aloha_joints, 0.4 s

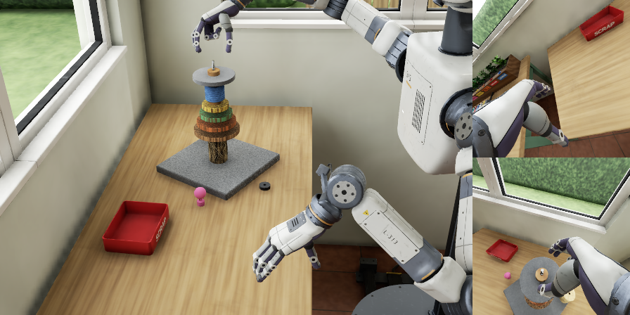R joints 119 72 -98 94 97 -64 46, 590 -366 385, 11 46 -88, 97 -24 0, 71, tips 15 4 124, 24 90 125, 7 90 125, -10 40 66, -22 39 59. L joints 19 46 -3 126 41 -96 27, 492 320 161, 0 0 -100, -100 0 0, 96, tips 15 12 123, 21 -106 124, 4 -106 125, -13 -107 122, -28 -104 102. Torso joints 607. Base. Camera 658 1204 958, -7 -86 -51, -99 10 -3
[0.324, 0.795, -0.054, 2.193, 0.724, -1.672, 0.465, 1.00, 0.015, 0.012, 0.123, 0.021, -0.106, 0.124, 0.004, -0.106, 0.125, -0.013, -0.107, 0.122, -0.028, -0.104, 0.102, 2.078, 1.262, -1.711, 1.643, 1.689, -1.120, 0.811, 0.74, 0.015, 0.004, 0.124, 0.024, 0.090, 0.125, 0.007, 0.090, 0.125, -0.010, 0.040, 0.066, -0.022, 0.039, 0.059, 0.607, 0.000, 0.000, 0.000]

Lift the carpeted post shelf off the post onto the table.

[0.323, 0.796, -0.053, 2.193, 0.725, -1.671, 0.465, 1.00, 0.015, 0.012, 0.123, 0.021, -0.106, 0.124, 0.004, -0.106, 0.125, -0.013, -0.107, 0.122, -0.028, -0.104, 0.102, 2.070, 1.253, -1.713, 1.661, 1.669, -1.106, 0.841, 0.74, 0.015, 0.004, 0.124, 0.024, 0.090, 0.125, 0.007, 0.090, 0.125, -0.010, 0.040, 0.066, -0.021, 0.039, 0.059, 0.607, 0.000, 0.000, 0.000]
